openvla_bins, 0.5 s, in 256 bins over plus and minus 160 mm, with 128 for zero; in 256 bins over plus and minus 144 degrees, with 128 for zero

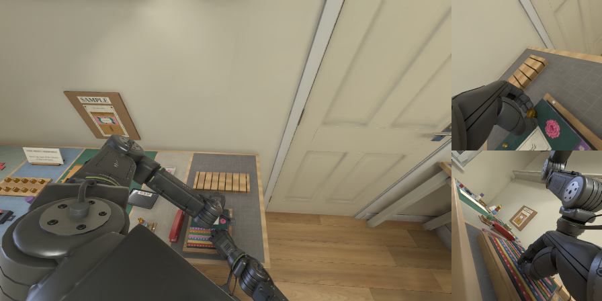R -52 332 653, -43 18 88, -51 -86 -7, 0, tips 10 36 102, 19 39 104, 3 41 105, -11 40 102, -23 40 92. L -22 246 716, 1 70 72, -20 70 -68, 17, tips 13 -23 104, 20 -53 105, 6 -52 105, -8 -34 55, -18 -33 49. Base. Head 33 46. Camera 740, 0 -69 -72

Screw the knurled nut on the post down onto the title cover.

128 128 128 128 128 128 0 128 127 128 129 128 129 128 128 128 128 128 128 128 128 128 128 129 129 128 164 165 0 129 116 125 127 133 126 127 134 126 128 128 126 128 128 127 128 128 128 128 128
